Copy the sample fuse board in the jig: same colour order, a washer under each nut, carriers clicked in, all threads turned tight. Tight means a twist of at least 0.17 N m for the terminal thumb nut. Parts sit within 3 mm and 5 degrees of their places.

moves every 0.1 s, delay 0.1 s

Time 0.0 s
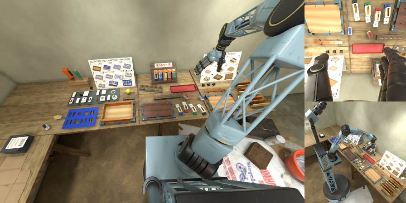C556 R611633422500600501400500495152t500408676i530590678m500590678r470590678e584515321 E498556

hold
Ri500503499r500503499
Ri500513494r500513494
Ri500520490r500520490
Ri500528483r500528483
Ri500521485r500521485
Ri500511491r500511491
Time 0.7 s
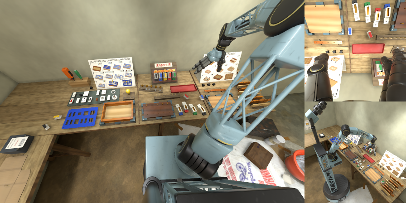C556 R611633422500600501400500495152t500407676i530616665m500590678r470616665e584515321 E498556

Ri500505496r500505496
hold
Ri500507494r500507494
R497503497500497500500t500504500m500497500
R494508492500492500500t500507500m500493500
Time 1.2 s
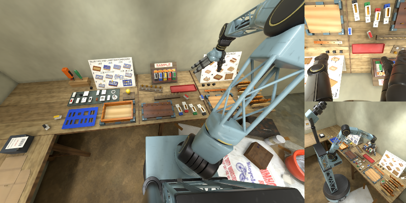C556 R611633422500600501400500493152t500408676i530624658m500589678r470623658e584515321 E498556

R487516483500483500500t500510500m500490500
R479525475500474500500t500510499m500490499
R473532468500467500500t500503501i500499500m500495502r500499500
R472534465500464500500t500512503i500496503m500481504r500496503
R471535464499463501500t500498500i500501499m500498500r500501499
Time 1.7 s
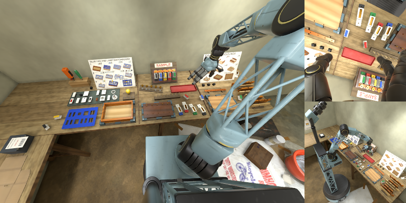C556 R602645410501600500412501452136t500419677i530623658m500578679r470623658e584512316 E498556

R471536464499463501500t500501499m500502498
R470536465500463501500t500498499i500502499m500505498r500502499
R470535464500463501500t500511501i500495504m500484501r500495504
R471535464499464500500t500501499i500499500m500502499r500499500
R472535465499465500500i500502498r500502498e513505502
